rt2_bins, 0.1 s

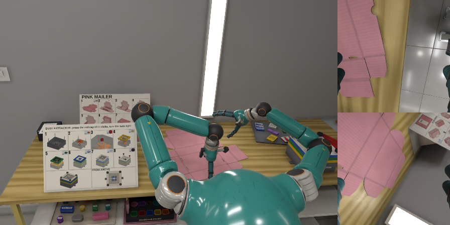R 610 -106 211, 43 67 -61, 28 54 79, 126, tips 0 -75 146, 12 74 147, -12 74 147. L 362 34 135, 22 -1 -97, -97 -1 -22, 126, tips 0 75 145, 12 -74 147, -12 -74 147. Base. Camera -580 338 944, 87 -11 -48, -11 -99 3

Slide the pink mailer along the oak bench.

0 125 127 120 110 131 140 0 128 128 128 128 128 128 128 128 128 128 128 128 128 128 128 0 128 128 128 128 128 128 128 128 128 128 128 128
